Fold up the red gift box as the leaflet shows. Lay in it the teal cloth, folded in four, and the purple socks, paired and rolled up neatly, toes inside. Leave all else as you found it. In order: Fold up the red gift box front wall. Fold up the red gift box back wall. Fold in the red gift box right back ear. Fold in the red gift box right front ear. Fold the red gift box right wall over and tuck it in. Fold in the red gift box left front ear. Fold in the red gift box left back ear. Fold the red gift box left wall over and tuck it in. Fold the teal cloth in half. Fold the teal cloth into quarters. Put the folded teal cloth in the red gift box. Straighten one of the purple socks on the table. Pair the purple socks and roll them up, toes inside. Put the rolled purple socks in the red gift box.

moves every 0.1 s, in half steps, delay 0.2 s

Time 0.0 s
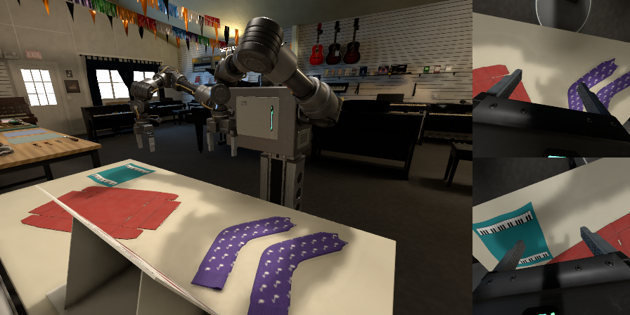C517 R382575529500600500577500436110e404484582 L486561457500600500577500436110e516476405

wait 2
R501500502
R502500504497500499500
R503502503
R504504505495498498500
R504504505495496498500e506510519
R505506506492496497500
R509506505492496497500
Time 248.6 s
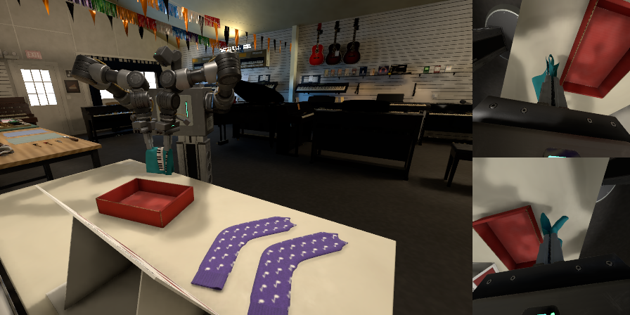C517 R401566497507600498534500594002e338479510 L424566489485599506467500406003e494482487

R495500502
L498500501
hold
hold
hold
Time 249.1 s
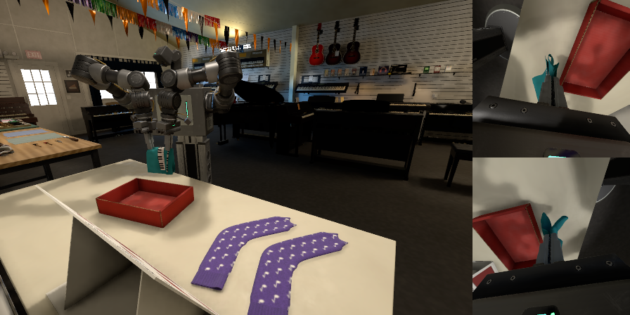C517 R401566498507600497534500594002e338479510 L423566490485599505467500406003e494482487

hold
hold
hold
hold
hold
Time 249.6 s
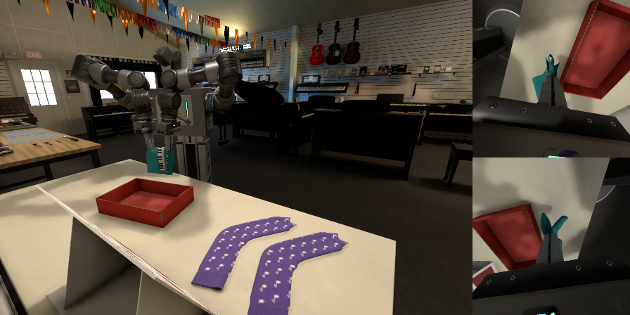C517 R401566498507600497534500594002e338479510 L423566490485599506467500406003e494482487

hold
hold
R500510500 L500510500
R497520499 L499524498500502500500
R497534497 L498538495
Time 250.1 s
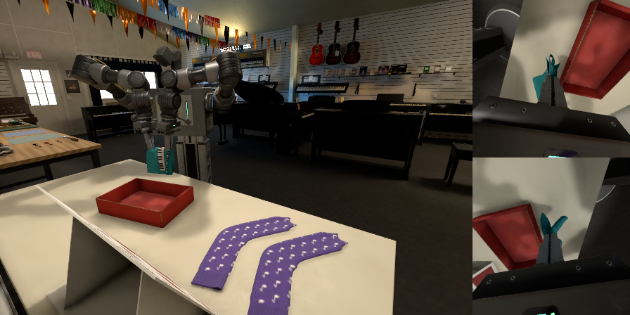C517 R401567498507600497534500594002e338480510 L423566490485599505467500406003e493483487

R493542490 L495544489
R490540478 L490538478
R487530466 L486530465498500501500
R484522459 L485520456
R482518455 L484516455
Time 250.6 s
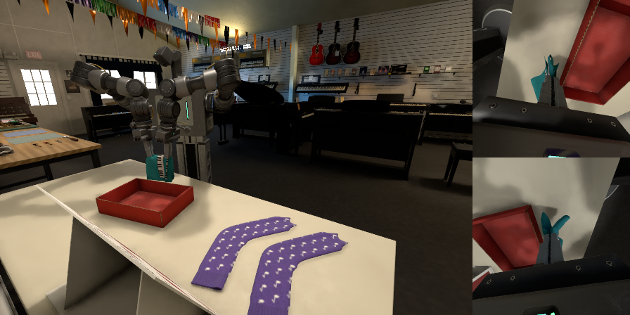C517 R399575494507600498534500594002e337486507 L421576485485599506466500406003e491490484

R482518455 L484516455
R482520455 L485522456
R485522456 L485524458
R485526458e505514496 L484526459e473516493
R486528460 L484528461e473514494
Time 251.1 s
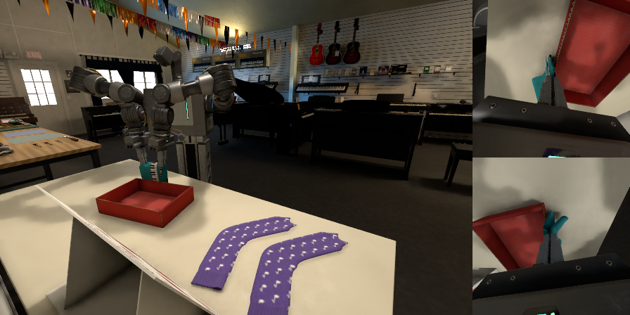C517 R395581482507600498534500594002e336491505 L417581474485599506466500406003e486494482

R485528463 L485528463
R486530465 L488530464
R486534465 L488534464
R486536465 L486536465
R487538466 L486538465
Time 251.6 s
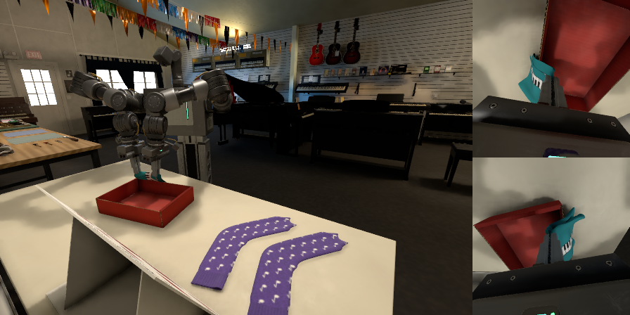C517 R391588473507600498534500594002e337496504 L414588464485599506465500406003e479499480

R490536467 L487536466
R488536468 L490536467
R487536466 L489536466
R486536465 L486534465
R488534464 L486534465
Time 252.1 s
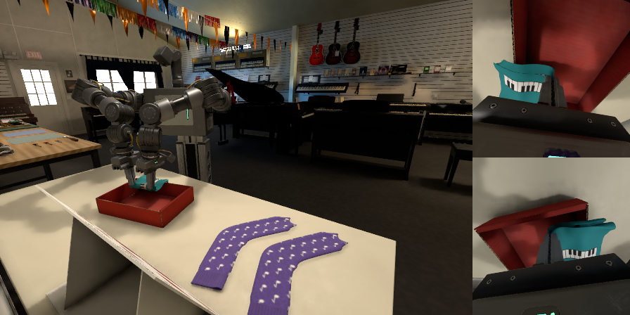C517 R388598464507600498534500594002e339504502 L411598456485599506466500406003e472507479

R488534464 L487536466
R487536466 L488536468
R488536468 L490536467
R489532470 L488530468
R489524470 L488524468
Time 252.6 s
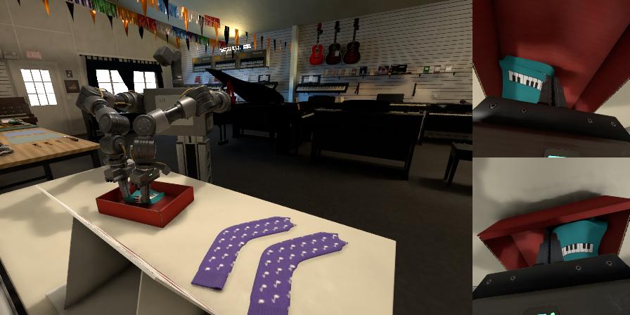C517 R385607455507600498534500594002e344512500 L407607447485599506466500406003e463514480

R490516474 L490516474
R493508479 L494510481
L495506489
R496506495
hold
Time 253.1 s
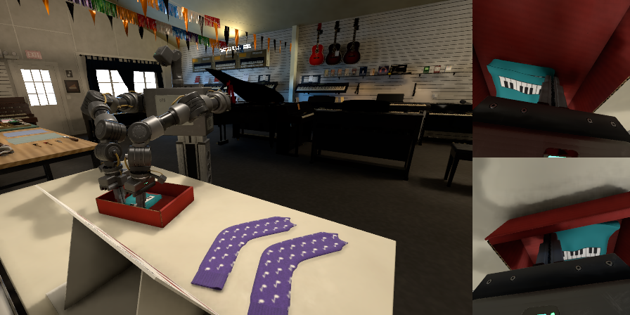C517 R383610449507600497534500594002e347516500 L405611441485599505466500406003e455519481

hold
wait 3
L498502496
hold
hold
hold
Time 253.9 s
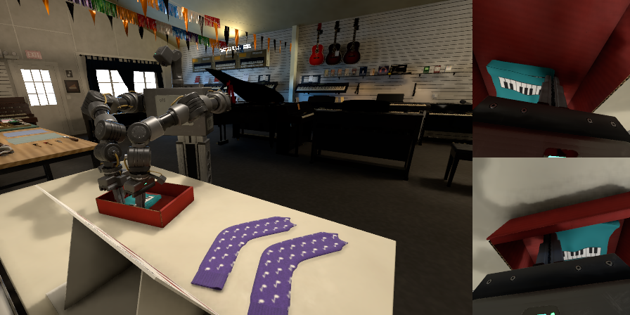C517 R383610449507600497534500594002e347516500 L405611441485599505466500406003e455519481

R497504499501502502511 L501498497500500500510
R495502498502502504516 L502496495499500498515
R496502500501502502500
R500500500 L499498498
hold
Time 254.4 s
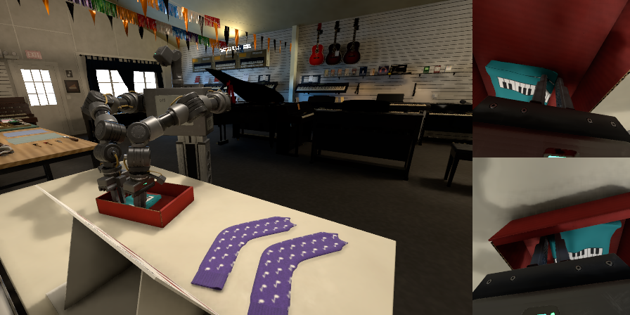C517 R382611449506600498535500594018e348516500 L405611440486599505466500406018e454519481

R501498497500500500507 L497496499500500500507
R497490488 L495490489
R493480479 L493482479
R492466482 L494468481
R497458493 L497458493
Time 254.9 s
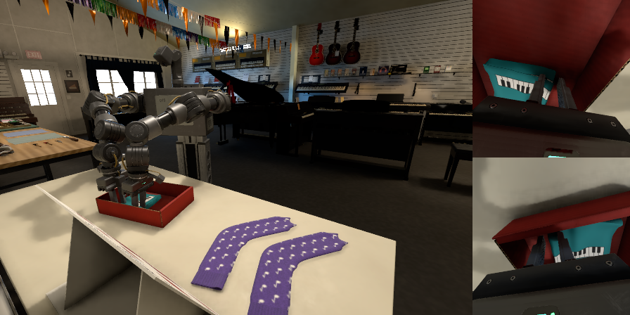C517 R382609446506600498535500594025e350516500 L404609438486599505466500406025e451519482

R501452502 L501452502
R503452507e495460504 L503452507
R505454511e494458505 L505454511
R505456515 L504454514
R506456517 L506456517
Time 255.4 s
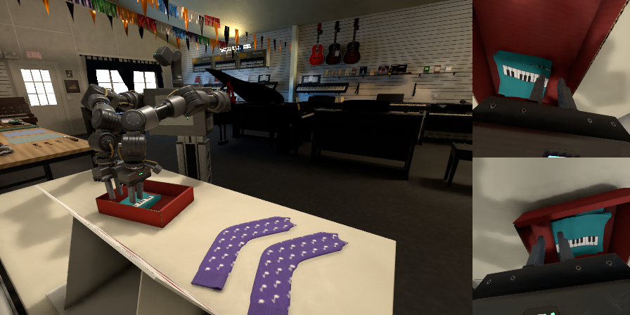C517 R382598447506600498535500594025e349507500 L404598438486599505466500406025e453511482

R506456519 L506456519
R507456521 L507456521e527458501
R508458523 L508458523
R511464524 L509464525
R510468522 L508470523
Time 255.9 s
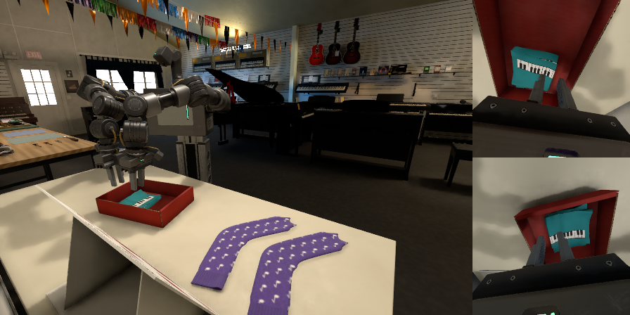C517 R383587451506600497535500594025e345498502 L406587443486599505466500406025e460501482

R506478517 L508478518
R504484514 L506482513
R501492508
hold
hold
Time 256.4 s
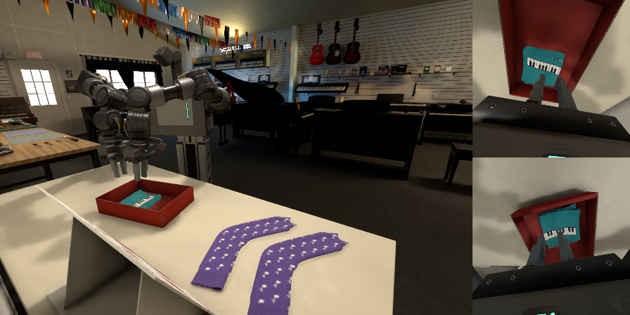C517 R385581455506600498535500594025e343494504 L408581447486599505466500406025e465497482

hold
L501500502
hold
R503500501
hold
hold
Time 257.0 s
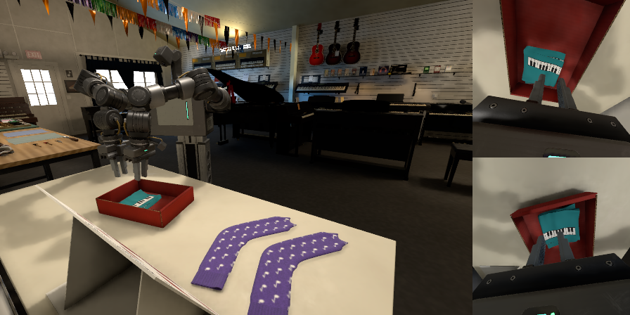C517 R385581455506600498535500594025e343494504 L408581447486599505466500406025e465497482

hold
R488498503501500502503 L503498521500508500503
R473498508501498502504 L503498545499514498506
R457498513501496502500 L504498573497522497500
R446496516501496502505 L502498591496530495503
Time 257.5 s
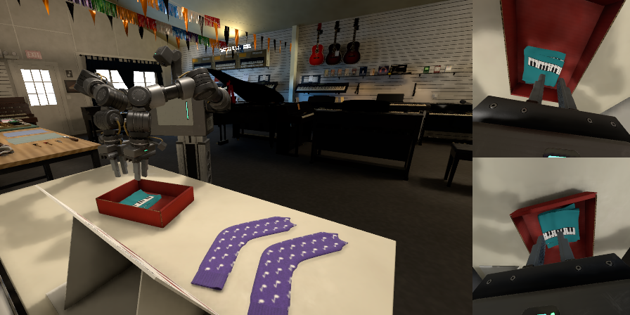C517 R384581456505600498535500594025e341494504 L408581449486599505462500407026e467496482

R438496519501496502500 L498496602496534495500e516474506
R437496520501496502500 L492496603498536495500
R436498518501496502500e450486516 L485496599498538495500
R438498517502496504505e455484518 L478496591496538495503
R438498519502494504500 L472498588496538495500
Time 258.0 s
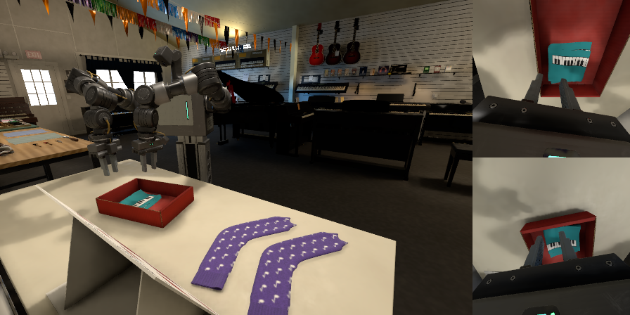C517 R370581460504600499532500595031e328491507 L407580473491600505439498421034e470490483

R438496519500494504500 L471498586498536495500
R438496517 L465496584498536495500
R440498518501496502503 L461496579496538495500
R444498517501496502500 L460498571496536495500
R449498514502496504500 L463500559497530497503e439486525
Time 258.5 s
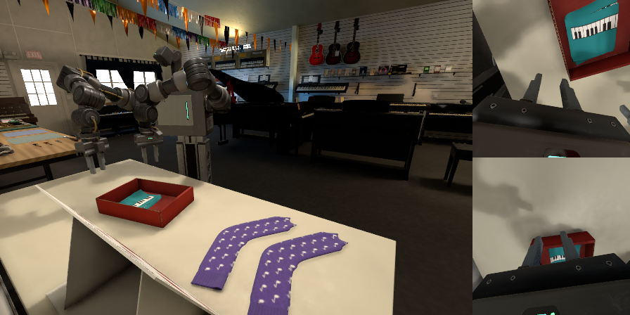C517 R354580464501600499528500596039e316489512 L400580494497600503417499445037e457487487

R461498511 L470500544498524496500
R473498508501498502500 L476498530499516498500
R486498504 L485498516500510500500
hold
hold
